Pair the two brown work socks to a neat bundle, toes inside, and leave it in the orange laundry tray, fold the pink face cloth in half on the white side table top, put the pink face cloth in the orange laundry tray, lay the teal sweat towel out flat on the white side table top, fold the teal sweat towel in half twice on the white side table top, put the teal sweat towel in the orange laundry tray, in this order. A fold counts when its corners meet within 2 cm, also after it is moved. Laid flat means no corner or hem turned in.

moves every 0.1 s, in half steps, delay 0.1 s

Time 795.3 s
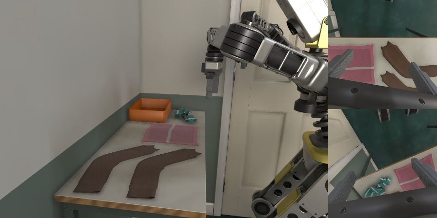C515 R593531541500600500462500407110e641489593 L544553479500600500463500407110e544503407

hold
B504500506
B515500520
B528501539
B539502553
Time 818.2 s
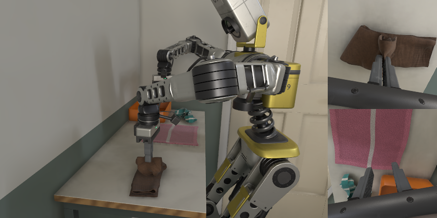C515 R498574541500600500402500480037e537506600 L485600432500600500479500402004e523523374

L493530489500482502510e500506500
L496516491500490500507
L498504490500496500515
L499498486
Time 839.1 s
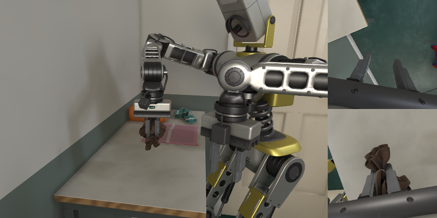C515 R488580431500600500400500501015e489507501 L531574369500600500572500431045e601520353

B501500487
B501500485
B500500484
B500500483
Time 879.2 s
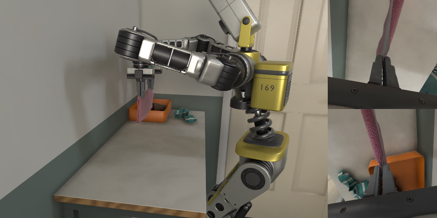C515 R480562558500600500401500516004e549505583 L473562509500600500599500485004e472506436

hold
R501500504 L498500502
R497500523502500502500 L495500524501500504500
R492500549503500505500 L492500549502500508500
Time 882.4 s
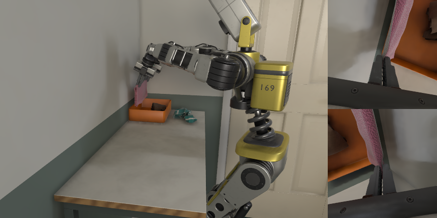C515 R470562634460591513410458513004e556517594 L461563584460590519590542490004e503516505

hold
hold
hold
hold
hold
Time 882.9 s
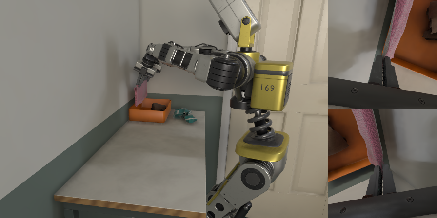C515 R470562634460591513410458513004e556517594 L461563584460590519590542490004e503516505

hold
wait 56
R497524503501500504500 L494522501501500506500
R493550504499500506500 L489548505502500510500
R487574507500500508500 L485574505503500514500
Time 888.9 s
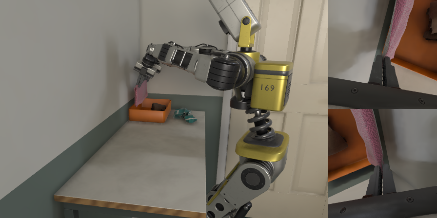C515 R470564634459590513410457513004e556518594 L461564584459589519590543490004e502516504

R485582505500500510500 L485584507503500514500
R495576503501502504500 L495578503501500506500
R508564500501502496500 L508564500499500496500
R524548497501502487500 L525548494498502484500
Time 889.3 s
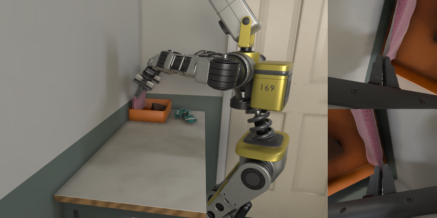C515 R467578635455588513412453513004e556527595 L458579585453586520586550491004e501524504

R538540494500502480500 L538540494498504472500
R547534492498502474500 L545534492497506468500
R553536490495502470500 L553536490495506466500
R557540489493502471500 L557540489495504466500
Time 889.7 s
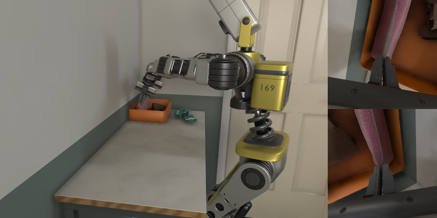C515 R473588634465593513408463514004e557529595 L464589584466592520592537488004e501529504

R561544488493502471500 L561544488495504468500
R559548491492502473500 L559546489495504477500
R554548492491500479500 L551548491497502484500
R539542493493500487500 L539542493498500490500
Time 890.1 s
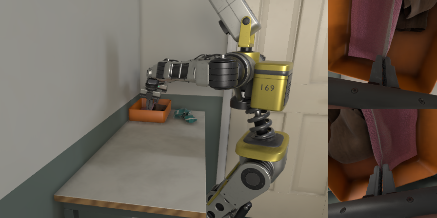C515 R485597632485598510403484517004e558531596 L476598582488598517598515484004e500533503

R528532496496500493510 L527532494499500496510
R516516497499500496504 L514516497498500500505
R508504500500500498506 L505504497498500500505
R504496499 L506496499
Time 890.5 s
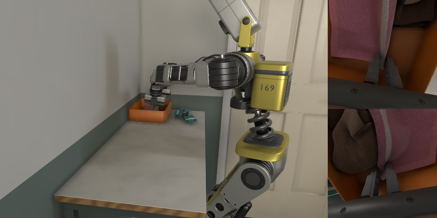C515 R493605630493600505402492517008e560534598 L484606581493599516598510484008e500536502

R506490499500500500512 L505490497500500500509
R507472496e515474513 L507472494
R507450496e518462515 L506450490
R507426494 L509426486502500498500
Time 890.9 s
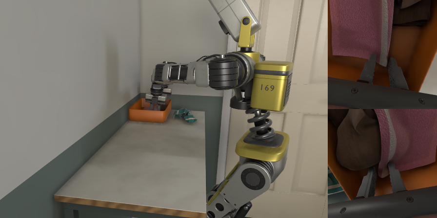C515 R494604630494600505402493517026e563531599 L485604580493599515598510483025e498534501

R510412488 L514412480503500497500
R515418476 L527420465507500494500
R523436466 L542436452510500492500e444448431
R531458454 L556456438516500488500e441458419
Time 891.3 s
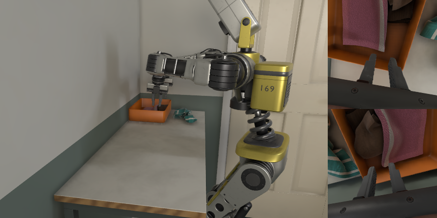C515 R497586627493600506402492517026e568521603 L489587575495598518598508484025e489524494

R537472445500498498500 L569472431519500485503
R541482444500492498500 L572490437519500485500
R542488450500484498503 L569502452520500487500
R544496459497476497500 L563516472517500492500
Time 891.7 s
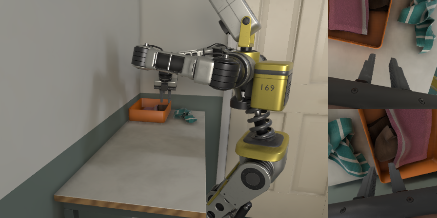C515 R504579616494600506401493515026e579515606 L502580562503595531599502485028e478517477

R546502465497468495500 L560528485515500495505
R546504467497464495500 L558532493514500497500
R548504467497464495504 L556534494514500497500
R548504467497464497500 L556532496514500497500
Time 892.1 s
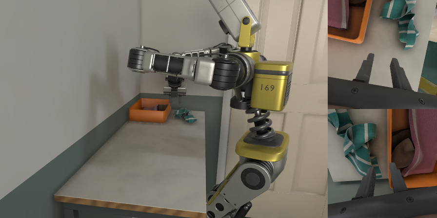C515 R514579608496600503400496493029e588515609 L515584557507590542599500485033e476520473

R546506467497462497500 L556532496514500497505
R546506467499464494500 L556532496514500499500
R544504470499466494503 L552532495512500499500
R537502473499470496500 L544526494510500498500
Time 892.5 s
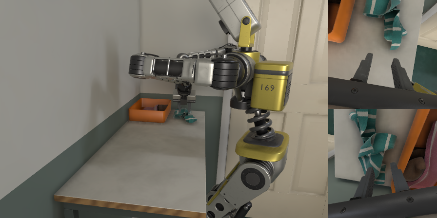C515 R522580602497600501405498470033e596516610 L525590557508586550599500485038e476526475

R528502479497476497500 L534520497508500498500
R516502488 L520512498506500499500e503512505
R505502497500496498500e502494500 Le500500502
hold
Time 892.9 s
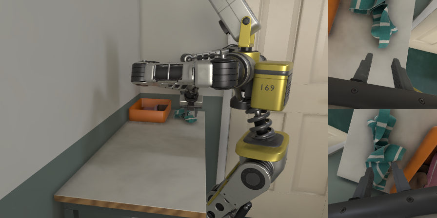C515 R530580597500600500413500451036e600517611 L534596556509582556599500485038e478532477

hold
hold
hold
R500522500
R500546500
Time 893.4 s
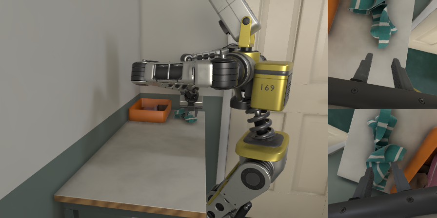C515 R530580597500600500413500451036e600516610 L534596555509582557599499485038e478532477

R500568502
R498574502
R498568500
R500552500
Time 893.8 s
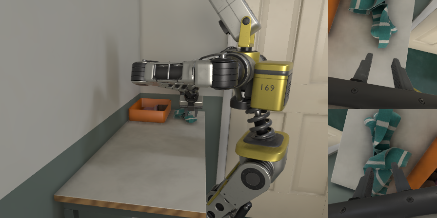C515 R530593597501600500413501451036e598520611 L534596555509582557599499485038e478532477

R500532500
R500518500500500500494
R502508502
R505502503500500500490
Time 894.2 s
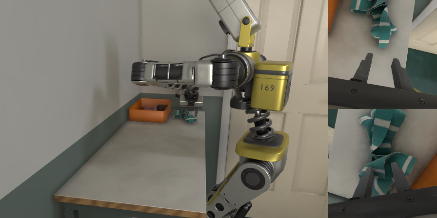C515 R530601597501600500413501451029e596524611 L534596555509582557599500485038e478532477

R509500504
R510500506500500500490
R510500506
R510500506500500500495
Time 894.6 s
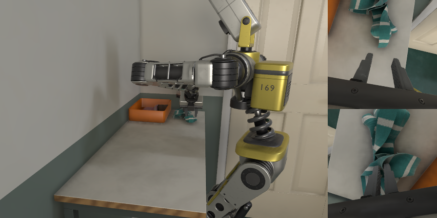C515 R531601598501600500413501451009e598524611 L534596555509582557599499485038e478532477

R509500504
R507500505
hold
hold
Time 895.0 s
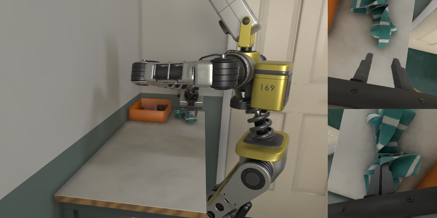C515 R533601599501600500413501451002e600524611 L534596555509582557599499485038e478532477

hold
R500474500e504486499
R500450500500502500500e512476499
R495438503500508500500
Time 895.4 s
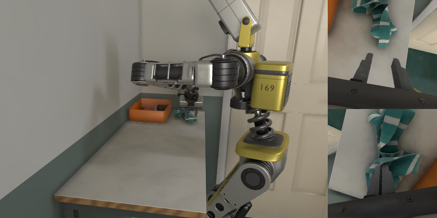C515 R533598599500600500413500451002e600523611 L534596556509582556599499485038e478532477

R492440508500516500500
R487450515500524500500
R484462520500532500500
R482470520500534500500
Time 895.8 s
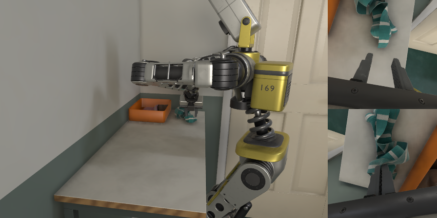C515 R531586601500600500407500463002e602519611 L534596555509582557599500485038e478532477

R482474520500534500500
R485478518500528500500
R489484513500522500500
R493490508500512500500
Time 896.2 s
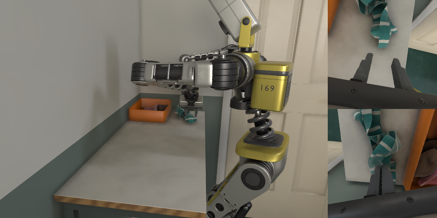C515 R528581605500600500401500485002e599517611 L534596555509582557599500485038e478532477

R497496503
hold
hold
hold
L501518514
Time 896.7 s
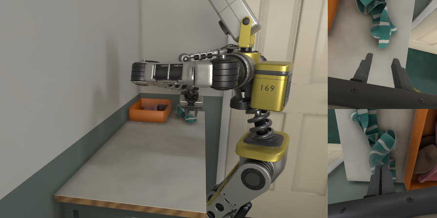C515 R527580606500600500401500489002e598517610 L534596555509582557599499485038e478532477

L500536527
L501546533
L501544533
L502538526
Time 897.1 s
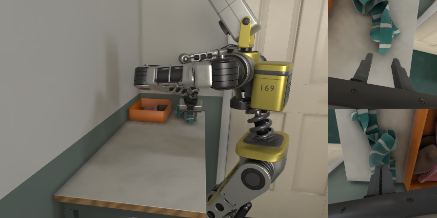C515 R527580606500600500401500489002e598517610 L534603561509582556599499485038e480537480

L502528520
L503520516
R500500500500502500500 L502514510500500500494
L501508506
